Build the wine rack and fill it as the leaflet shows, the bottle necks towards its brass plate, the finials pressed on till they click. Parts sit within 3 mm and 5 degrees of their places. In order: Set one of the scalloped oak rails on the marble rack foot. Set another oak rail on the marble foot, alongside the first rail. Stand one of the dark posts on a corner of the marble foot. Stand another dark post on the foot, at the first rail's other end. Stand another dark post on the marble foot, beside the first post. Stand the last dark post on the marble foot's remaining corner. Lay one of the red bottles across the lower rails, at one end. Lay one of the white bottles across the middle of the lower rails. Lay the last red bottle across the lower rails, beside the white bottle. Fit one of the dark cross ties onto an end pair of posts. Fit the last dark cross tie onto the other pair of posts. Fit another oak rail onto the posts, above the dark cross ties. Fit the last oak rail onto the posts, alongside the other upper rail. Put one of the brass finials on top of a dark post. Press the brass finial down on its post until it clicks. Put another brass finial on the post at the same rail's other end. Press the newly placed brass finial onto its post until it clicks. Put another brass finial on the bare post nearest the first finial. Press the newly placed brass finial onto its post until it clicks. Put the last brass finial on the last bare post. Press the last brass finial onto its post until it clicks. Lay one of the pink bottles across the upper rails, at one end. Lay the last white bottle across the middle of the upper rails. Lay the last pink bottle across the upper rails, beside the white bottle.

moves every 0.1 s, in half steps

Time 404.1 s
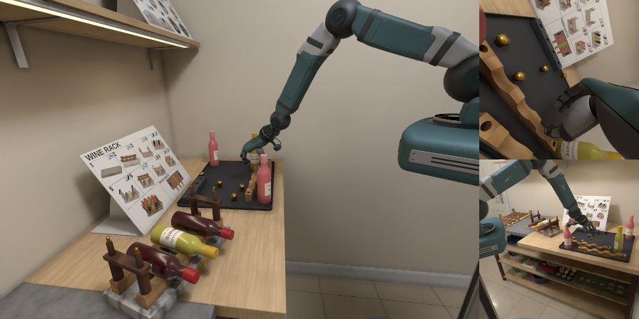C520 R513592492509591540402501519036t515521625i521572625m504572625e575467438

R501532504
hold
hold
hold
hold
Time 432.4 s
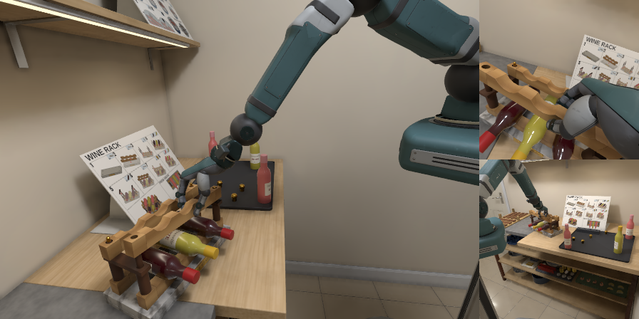C520 R467577377483592464410501544017t516531623i520563624m505563624e560463388

R500514498
R500510498
R500504498
R502500499
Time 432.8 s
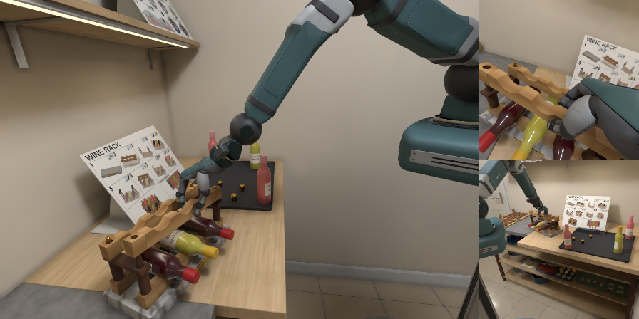C520 R467577377484592464410501544017t515531623i517563624m504563624e560462388

R500500500
R500500500
hold
Rt505534484i503478491
hold
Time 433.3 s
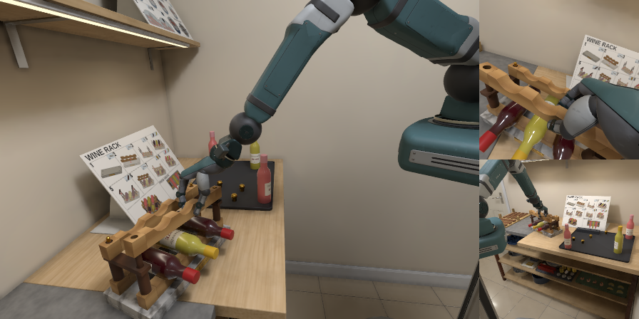C520 R467577377484592464410502544018t515531623i518563624m504563624e561462388

R500500498501498504500
R501498496502496507500
R500502494
R499506496t503533485i499479492m500489496
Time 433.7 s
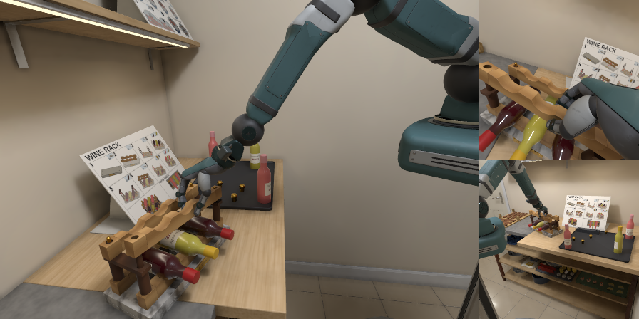C520 R468577377482592465410499543017t516531623i521563624m504563624e561462388

R499508496
R499512496
hold
hold
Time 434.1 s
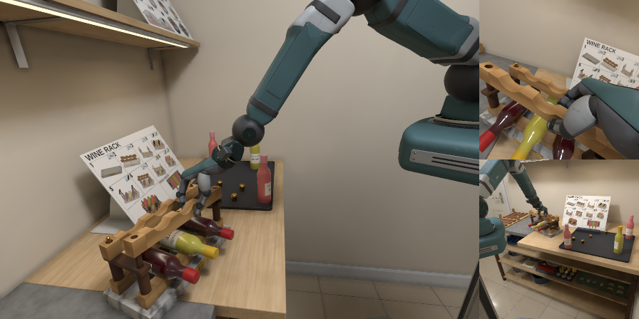C520 R468577377481592465410498543017t516531623i518564624m504563624e560462387

R499506498
R500502498
R499496498
R499492498
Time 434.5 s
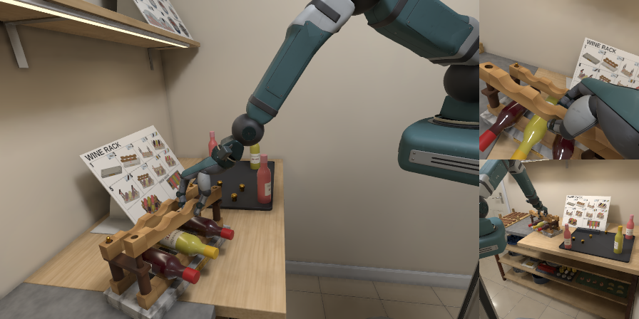C520 R468576377482592465410499543018t516531623i518564625m503564625e561462387

R499492498
R500494498t504531486m501489495
hold
hold
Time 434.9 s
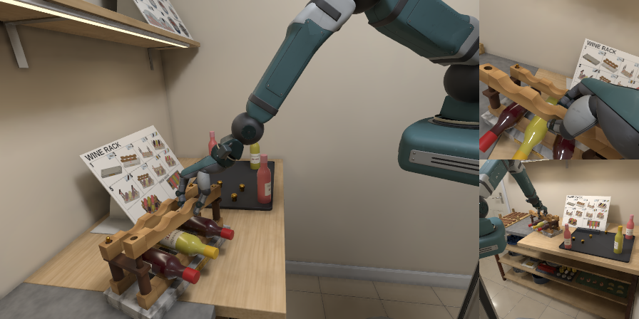C520 R468576376482592465409499543018t516531623i518564625m504563625e561461387

R500504500
R500508500
R500512500
R500510502
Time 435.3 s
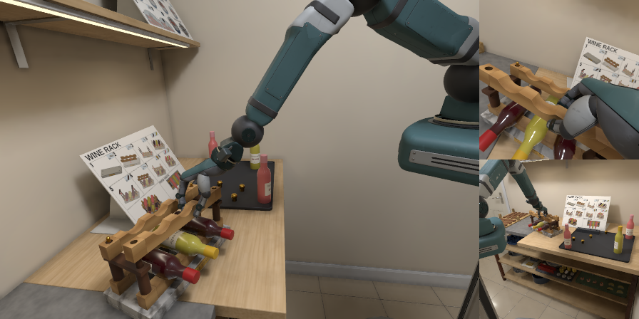C520 R467578376482592465409499542018t516531623i518564625m504563624e560463387

R502506500
R502502500
hold
hold
hold
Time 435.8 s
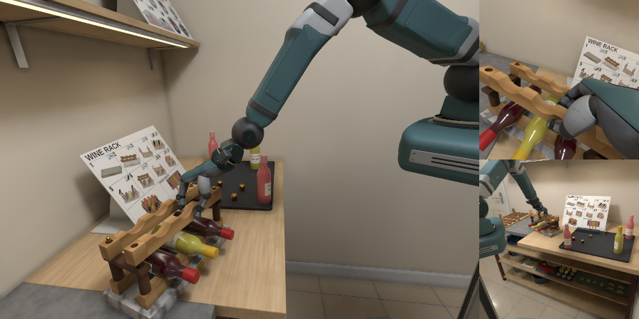C520 R468578376482592465409498542017t516531623i518564625m504563624e560463387

hold
R501500502
hold
R501498502
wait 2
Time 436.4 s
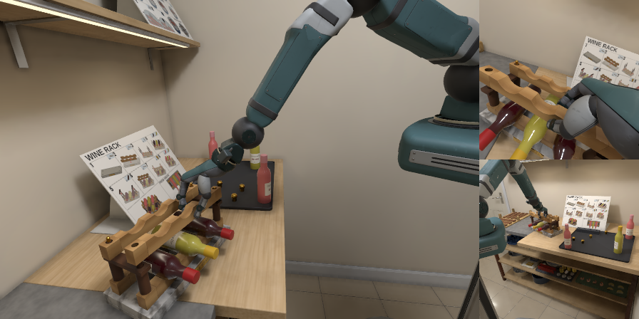C520 R468578377482592465410498543017t516531623i518564625m504563624e560463387

R502504500500500502500
R502510500501498504500
R502514500501498504500
R500512500501498504500
